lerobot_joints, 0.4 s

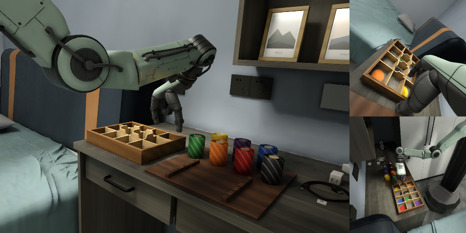R joints 31 40 64 38 -96 -89, 692 -220 112, 13 -6 -99, 47 88 1, 57, tips 19 4 149, 19 107 150, 8 53 90, -13 49 80. Torso joints 626. Camera -85 -465 311, 94 27 -21, 29 -96 6
{"j1.pos": 30.9, "j2.pos": 39.9, "j3.pos": 64.2, "j4.pos": 38.2, "j5.pos": -96.3, "j6.pos": -88.5, "grip.pos": 50, "thumb_x.pos": 19.4, "thumb_y.pos": 3.7, "thumb_z.pos": 148.9, "index_x.pos": 19.3, "index_y.pos": 107.4, "index_z.pos": 150.0, "middle_x.pos": 7.8, "middle_y.pos": 52.8, "middle_z.pos": 89.8, "ring_x.pos": -13.3, "ring_y.pos": 48.7, "ring_z.pos": 79.5, "t1.pos": 626.4}

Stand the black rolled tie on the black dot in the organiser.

{"j1.pos": 38.0, "j2.pos": 36.3, "j3.pos": 70.8, "j4.pos": 35.1, "j5.pos": -90.1, "j6.pos": -88.8, "grip.pos": 42, "thumb_x.pos": 19.4, "thumb_y.pos": 9.6, "thumb_z.pos": 148.9, "index_x.pos": 19.3, "index_y.pos": 100.1, "index_z.pos": 150.0, "middle_x.pos": 7.8, "middle_y.pos": 51.8, "middle_z.pos": 89.8, "ring_x.pos": -13.2, "ring_y.pos": 48.6, "ring_z.pos": 79.3, "t1.pos": 626.5}
